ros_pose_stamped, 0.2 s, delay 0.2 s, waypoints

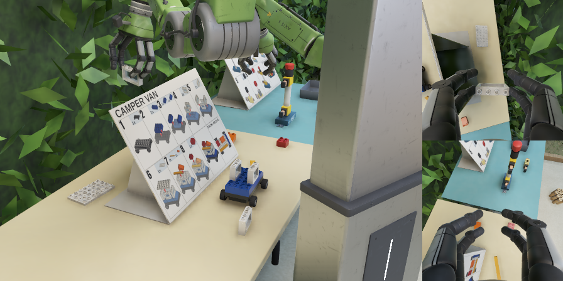R 500 -234 259, 40 -40 -82, -71 -71 0, 32, tips 18 -24 147, 18 24 147, -18 24 147, -18 -24 146. L 565 172 298, 6 28 -96, 93 32 15, 51, tips 18 34 146, 18 -34 146, -18 -37 147, -18 37 147. Base. Camera -573 688 629, 75 -52 -40, -57 -82 0
right_pose: {position: {x: 0.4999, y: -0.2337, z: 0.2595}, orientation: {x: 0.881, y: -0.366, z: 0.277, w: 0.115}}
right_gripper: {position: 0.0317}
right_thumb: {thumb_x: 0.0184, thumb_y: -0.0238, thumb_z: 0.1466}
right_index: {index_x: 0.0184, index_y: 0.0239, index_z: 0.1467}
right_middle: {middle_x: -0.0184, middle_y: 0.0240, middle_z: 0.1468}
right_ring: {ring_x: -0.0184, ring_y: -0.0245, ring_z: 0.1464}
left_pose: {position: {x: 0.5649, y: 0.1724, z: 0.2979}, orientation: {x: -0.566, y: -0.811, z: -0.133, w: 0.057}}
left_gripper: {position: 0.0515}
left_thumb: {thumb_x: 0.0184, thumb_y: 0.0336, thumb_z: 0.1464}
left_index: {index_x: 0.0184, index_y: -0.0339, index_z: 0.1464}
left_middle: {middle_x: -0.0184, middle_y: -0.0368, middle_z: 0.1466}
left_ring: {ring_x: -0.0184, ring_y: 0.0368, ring_z: 0.1466}
base: {forward: 0.0000, left: 0.0000, turn_left: 0.000}

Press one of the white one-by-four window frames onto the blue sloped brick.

right_pose: {position: {x: 0.4998, y: -0.2334, z: 0.2593}, orientation: {x: 0.881, y: -0.365, z: 0.276, w: 0.117}}
right_thumb: {thumb_x: 0.0184, thumb_y: -0.0236, thumb_z: 0.1467}
right_index: {index_x: 0.0184, index_y: 0.0242, index_z: 0.1468}
right_middle: {middle_x: -0.0184, middle_y: 0.0243, middle_z: 0.1461}
right_ring: {ring_x: -0.0184, ring_y: -0.0249, ring_z: 0.1473}
left_pose: {position: {x: 0.5483, y: 0.1563, z: 0.3325}, orientation: {x: -0.676, y: -0.717, z: -0.168, w: 0.037}}
left_gripper: {position: 0.0517}
left_thumb: {thumb_x: 0.0184, thumb_y: 0.0340, thumb_z: 0.1460}
left_index: {index_x: 0.0184, index_y: -0.0337, index_z: 0.1459}
left_middle: {middle_x: -0.0184, middle_y: -0.0078, middle_z: 0.1396}
left_ring: {ring_x: -0.0184, ring_y: 0.0088, ring_z: 0.1396}
base: {forward: 0.0002, left: 0.0000, turn_left: -0.001}
